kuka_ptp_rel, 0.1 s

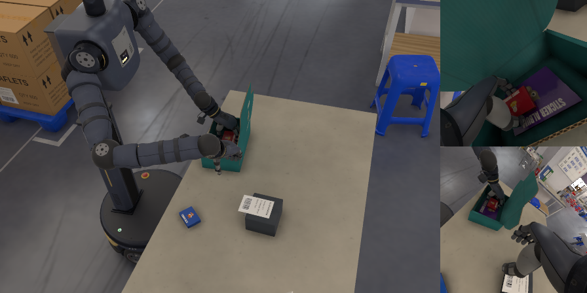R joints 52 52 -49 79 98 -74 -61, 561 -297 216, 0 0 -100, 26 97 0, 59, tips 15 10 124, 21 84 126, 4 84 125, -12 85 121, -27 87 109. L joints 22 12 -55 90 -5 -71 57, 499 20 27, 0 0 -100, -100 1 0, 54, tips 15 -12 125, 24 -81 125, 6 -81 125, -10 -43 56, -22 -42 51. Torso joints 821. Base. Camera 831 -1212 1264, -21 68 -71, 97 22 -7

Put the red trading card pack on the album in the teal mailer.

R: GRIP(59.8)
L: GRIP(39.7)
L: SET_thumb({thumb_x -0.5, thumb_y 5.0, thumb_z 0.5})
L: SET_index({index_x 0.0, index_y -2.5, index_z 0.0})
L: SET_middle({middle_x 0.0, middle_y -3.5, middle_z 0.5})
